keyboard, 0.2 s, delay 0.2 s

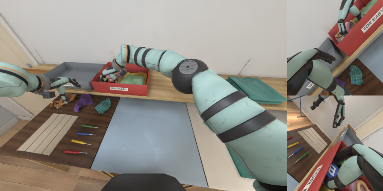R -189 319 433, -12 99 1, -99 -12 11, 46, tips 12 10 104, 18 69 106, 4 68 105. L -325 295 328, 2 98 18, -11 18 -98, 81, tips 13 11 103, 18 -87 105, 4 -89 105. Base. Head 0 40. Camera 698, 0 68 73, 100 0 0

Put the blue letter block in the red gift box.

R> d3 r20 e1 j1 x1
